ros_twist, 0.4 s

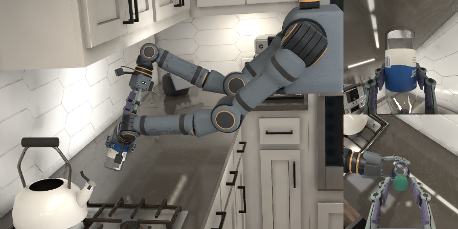R 677 -62 215, 33 33 -89, 60 -79 -7, 48. L 717 -34 104, 47 -70 -54, 88 28 39, 61. Camera 90 1671 678, 23 -94 -25, -97 -22 -8

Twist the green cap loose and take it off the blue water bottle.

right_twist: {linear: {x: -0.001, y: -0.002, z: 0.002}, angular: {x: -0.02, y: -0.01, z: 0.00}}
right_gripper: {position: 0.020}
left_twist: {linear: {x: 0.000, y: 0.000, z: 0.000}, angular: {x: 0.00, y: 0.00, z: 0.00}}
left_gripper: {position: 0.051}
